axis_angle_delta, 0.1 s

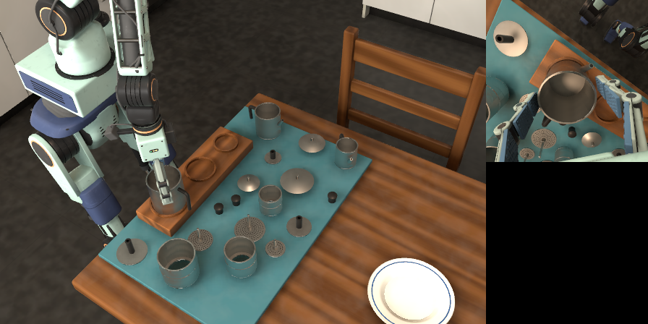R 346 -110 123, 0 1 -100, -76 65 0, 96. Base. Camera 1032 -655 1090, -43 53 -74, 82 57 -7

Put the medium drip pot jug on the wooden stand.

position: 0.0 0.0 0.5; rotation: -0.88 0.15 0.46 0.1
